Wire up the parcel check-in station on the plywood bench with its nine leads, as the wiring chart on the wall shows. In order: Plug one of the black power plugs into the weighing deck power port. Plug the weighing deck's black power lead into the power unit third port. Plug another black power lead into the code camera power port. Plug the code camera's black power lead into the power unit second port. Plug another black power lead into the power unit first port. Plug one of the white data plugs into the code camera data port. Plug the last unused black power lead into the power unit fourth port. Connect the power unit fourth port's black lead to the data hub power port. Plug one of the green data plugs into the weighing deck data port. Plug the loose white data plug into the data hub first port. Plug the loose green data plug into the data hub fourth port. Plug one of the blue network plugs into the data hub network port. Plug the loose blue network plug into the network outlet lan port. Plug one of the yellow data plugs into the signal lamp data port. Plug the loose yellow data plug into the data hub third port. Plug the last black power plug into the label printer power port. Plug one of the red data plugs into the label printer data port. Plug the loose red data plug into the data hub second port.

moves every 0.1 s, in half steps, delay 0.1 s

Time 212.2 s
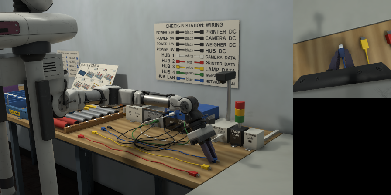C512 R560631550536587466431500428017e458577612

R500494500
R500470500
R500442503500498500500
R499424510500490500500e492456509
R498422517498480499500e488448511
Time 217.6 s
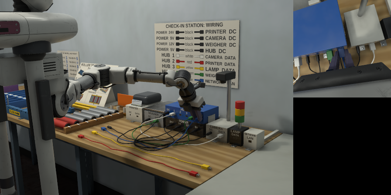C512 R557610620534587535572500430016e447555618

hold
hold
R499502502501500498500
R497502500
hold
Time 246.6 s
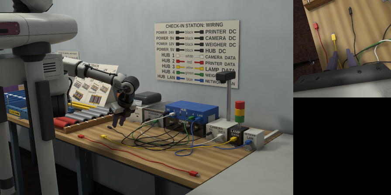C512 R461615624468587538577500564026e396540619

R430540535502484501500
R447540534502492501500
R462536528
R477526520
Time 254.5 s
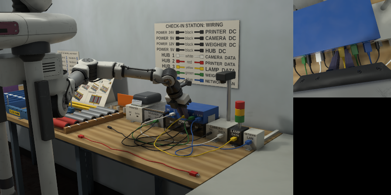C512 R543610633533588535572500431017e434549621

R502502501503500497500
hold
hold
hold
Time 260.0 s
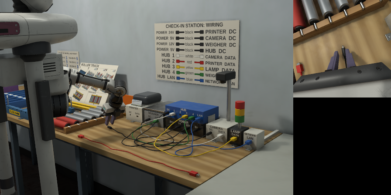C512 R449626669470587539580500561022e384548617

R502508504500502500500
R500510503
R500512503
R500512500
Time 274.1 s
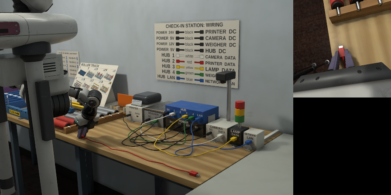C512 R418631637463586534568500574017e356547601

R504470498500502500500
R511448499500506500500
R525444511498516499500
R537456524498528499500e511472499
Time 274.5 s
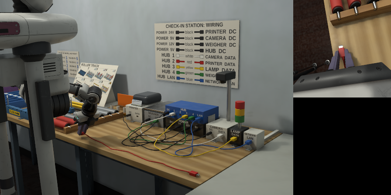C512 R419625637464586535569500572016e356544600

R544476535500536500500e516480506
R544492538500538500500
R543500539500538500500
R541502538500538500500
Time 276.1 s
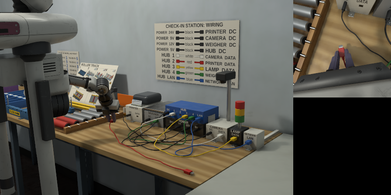C512 R454621667513587548596500473017e365546607

R542502534500538500500
R543502536501538498500
R547504543501538498500
R552506547500534500500e540524527
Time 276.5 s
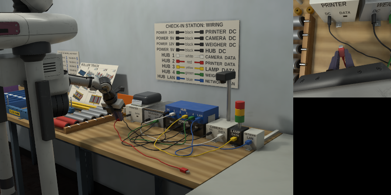C512 R464621674526587542585500447017e369549610

R553508548500526500500e549522529
R549508547500518500500e550524527
R541508541e544520522
R531506532
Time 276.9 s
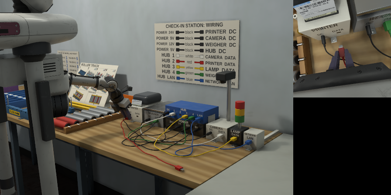C512 R475623684534587536573499431017e378555616

R516504519
R505502507
hold
hold
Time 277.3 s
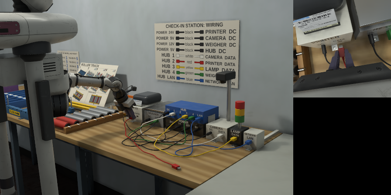C512 R479624688534587535572499431017e384557619

hold
R502498501
R505498504
R508498507
R509500508
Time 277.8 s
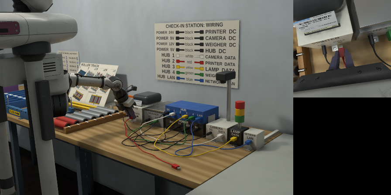C512 R479624689535587536572500431017e384557619

R509500508
R508500509
R508500509
R509500508
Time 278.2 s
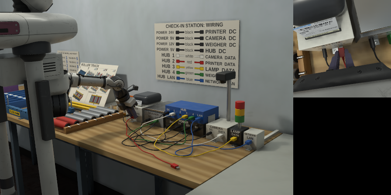C512 R481623691534587536572500431017e386558620

R511500509
R511500512
R512500513
R515502516504500498500
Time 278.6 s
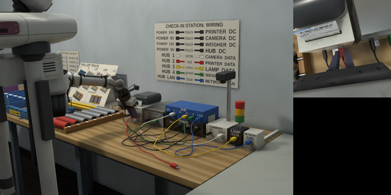C512 R482623692534588535572499431017e388558620

R515500516
R500502500500500500500
R502502501501500498500
hold
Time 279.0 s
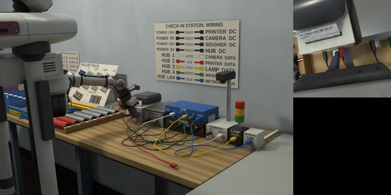C512 R483623692534588535572500431017e389558621

hold
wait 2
R501500498501500498500
R498500496
hold
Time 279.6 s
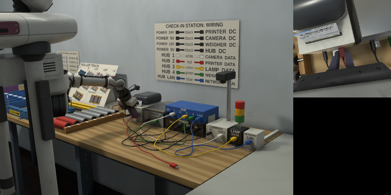C512 R483623692534587536572500431017e388558620

hold
R500498500500500500500
hold
hold
hold
R500500500500500500510
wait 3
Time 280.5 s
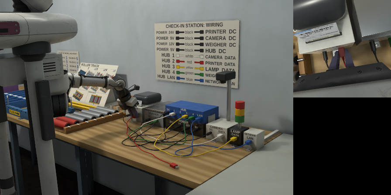C512 R483624692534587536572500431017e388559620

hold
hold
R498498499
R491482489
R481462479500502500500
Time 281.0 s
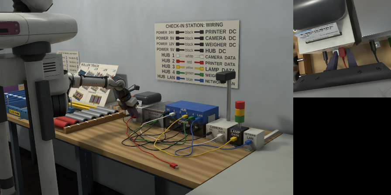C512 R483623692534587536572500431027e388559620

R481450460500506500500
R490448441498514499500e457466479
R508456420498524499500e460470479
R521468405500532500500e467482483
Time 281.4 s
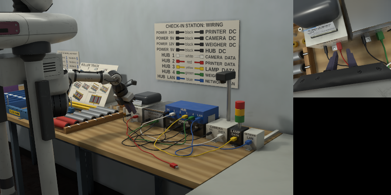C512 R479615686535587535570500429027e381553617

R529476396500538500500e475490486
R530476394499538502500e481490489
R533478394497538500500e490494494
R533482394498538499500e491498495
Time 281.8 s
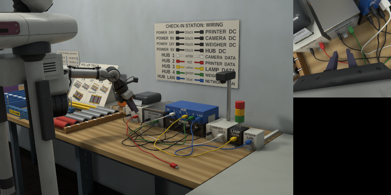C512 R484608663544586525549500413027e375550614

R530488394498540499500e493500496
R530492394500540500500
R530496394499538502500
R531500393497538500500
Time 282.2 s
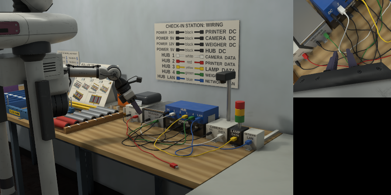C512 R490605644549586513526500403027e373549613

R530502394498538499500e516508509
R530508394500538500500e524508512
R529510396500538500500e530510515
R530514394498538499500e534510516
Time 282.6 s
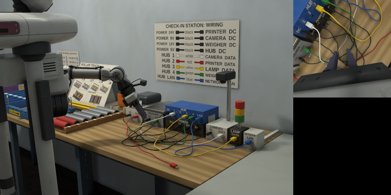C512 R497605618550587498495500400027e377551615

R527516394498538499500
R527516394499538502500
R527514394499538502500
R527516394500538500500e558510521
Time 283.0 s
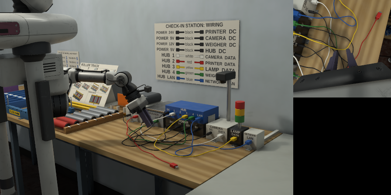C512 R502608599548586486471500404027e385554619

R527516394500538500500e571508519
R528516397500538500500e578508517
R526516396498538499500e580516514
R526514396498538499500e586512510
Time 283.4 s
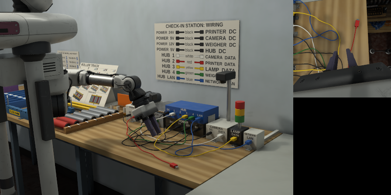C512 R508611576542587473446500416027e400556623

R528518400500534500500
R530524407500530500500
R531532421500522500500
R531538437500514500500e576516494
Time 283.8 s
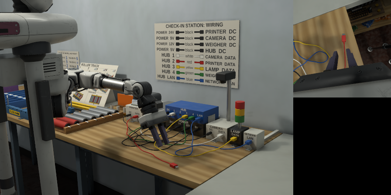C512 R514616552533587462424500435027e419559624

R528538452e563512491
R521534466e546510492
R514522480498500499500
R507508492
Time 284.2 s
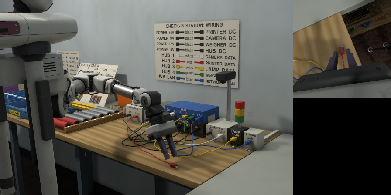C512 R520623542530587460420500440027e433562623

R501502498
hold
hold
hold
R500502503500502500500
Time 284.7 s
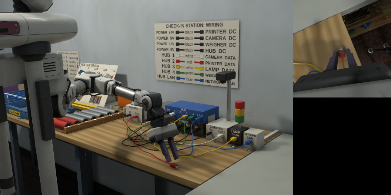C512 R521625540530586460420500440027e434563622

R502506504502506501500
R502510504502508501500
R500510503500510500500
R500510503
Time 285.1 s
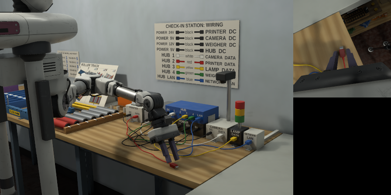C512 R521626541528587459418500443027e435564622

R500510503
R500510500
R500512500
R500512500
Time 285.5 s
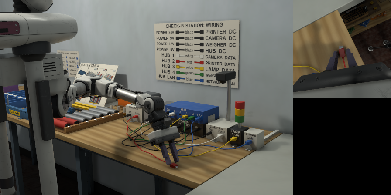C512 R521629541528587458417500445027e435566622

R500512500
R500512500
R500512500
R500500500
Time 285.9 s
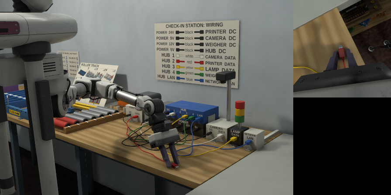C512 R521631541528587458417500445027e435567622

hold
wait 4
R500500500500500500473
hold
hold
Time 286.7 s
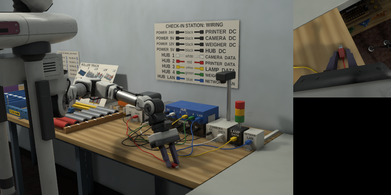C512 R521631541528587458417500445026e435567622

hold
hold
hold
hold
R499480504
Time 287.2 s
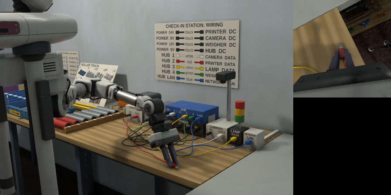C512 R521631541528587458417500445017e435567622

R497452510500498500500
R495436527500488500500
R498436546500476500500e458454506
R502450559500468500500e454458505
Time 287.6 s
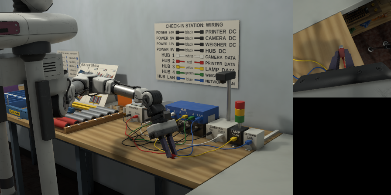C512 R521621545530587460420500440017e431564623

R503468564500464500500
R507480566500460500500
R507482566500460500500
R505482565500460500500
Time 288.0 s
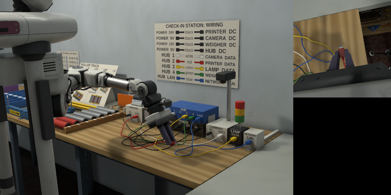C512 R521614559540587469439500421017e422557624

R505482565500460500500e469470497
R505482565503460500500
R505484565503462500500
R504484566500462500500
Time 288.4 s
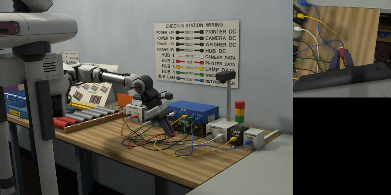C512 R522610572547587483465500406017e415551623

R504486566500460500500
R504488566500460500500e485478495
R505490565501460498500e488476495
R504490566501460498500e491480495
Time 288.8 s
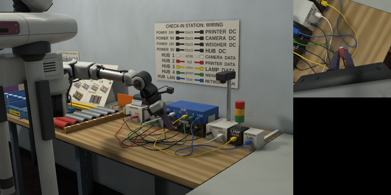C512 R523608585550587495489500401017e411547623

R501492567500462500500e497484495
R502494565500462500500
R502496565500460500500
R502498565500460500500
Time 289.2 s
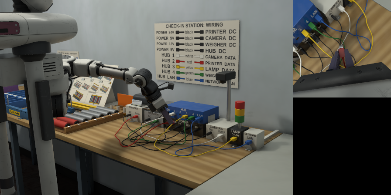C512 R524606600549587511522500402017e409544622

R502502565502460501500
R502504565503460500500e515486497
R502506565501460498500
R504506569500462500500
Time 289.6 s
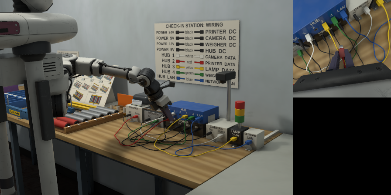C512 R524606614544586525549500413017e411542622

R508508573500462500500
R520508572500468500500e534504500
R531510569500476500500e540504500
R536508557503488500500
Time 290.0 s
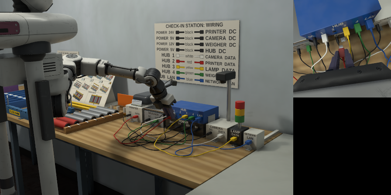C512 R528608629536587534569500428017e416543622

R533508541503496500500
R523506525
hold
R503500503500500500500
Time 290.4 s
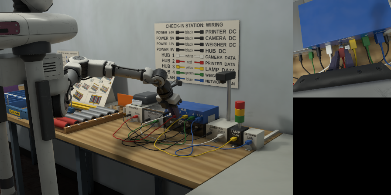C512 R533610637535586536572501431017e423546622

hold
hold
hold
R503500503
R505500507
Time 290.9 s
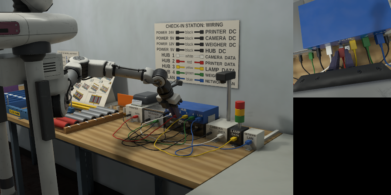C512 R534610637534587536572501431017e423546622

R506500508
R508500509
R508500509
R508498509
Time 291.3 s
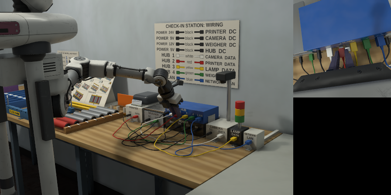C512 R535610639534587536572501431017e425546622

R509500511
R512500513
R514500515
R515500516
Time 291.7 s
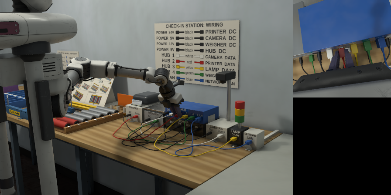C512 R536610640534587535572501431017e426547622

R514500515
R517500517
R502504501500500500500
R502502501503500497500
